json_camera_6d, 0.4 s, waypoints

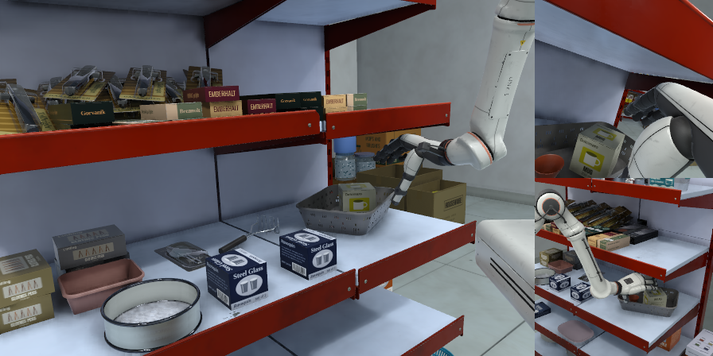R 343 -3 1161, -41 65 64, -8 -72 69, 136, tips 21 -16 175, 30 148 177, 6 150 177, -18 150 173, -39 143 148. Camera 390, -5 -98 -19
{"arm": {"position": [0.343, -0.003, 1.161], "rotation": [-0.911, -0.228, -0.344, -0.079, -0.723, 0.686], "gripper": 0.136, "thumb": [0.021, -0.016, 0.175], "index": [0.030, 0.148, 0.177], "middle": [0.006, 0.150, 0.177], "ring": [-0.018, 0.150, 0.173], "little": [-0.039, 0.143, 0.148]}}

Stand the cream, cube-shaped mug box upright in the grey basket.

{"arm": {"position": [0.395, -0.001, 1.094], "rotation": [-0.914, -0.223, -0.340, -0.084, -0.715, 0.694], "gripper": 0.136, "thumb": [0.021, -0.016, 0.175], "index": [0.030, 0.147, 0.177], "middle": [0.006, 0.150, 0.177], "ring": [-0.018, 0.149, 0.173], "little": [-0.039, 0.147, 0.146]}}
